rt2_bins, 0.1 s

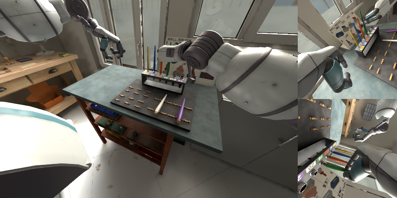R 706 386 220, 83 47 -32, -48 88 4, 0, tips 23 45 153, 24 73 156, 9 55 83. L 522 652 188, -1 -1 -100, -98 17 1, 9, tips 24 -37 133, 27 -78 135, 9 -54 93. Camera 239 61 389, 53 55 -64, 72 -69 0

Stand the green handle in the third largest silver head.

0 127 128 128 128 128 128 255 128 128 128 128 128 128 128 128 128 128 128 128 128 128 128 236 128 128 128 128 128 128 128 128 128
